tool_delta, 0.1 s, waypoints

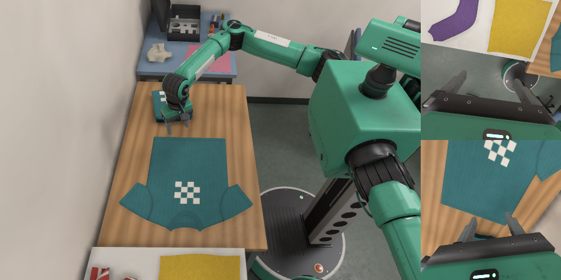R -86 821 759, 0 100 0, -84 0 -54, 66. L 173 678 78, 0 100 0, -1 0 100, 110. Base. Camera 999, 4 76 65, 100 -5 0

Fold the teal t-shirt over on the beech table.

R488499511500500510500 L500500501500500500500 B500500500
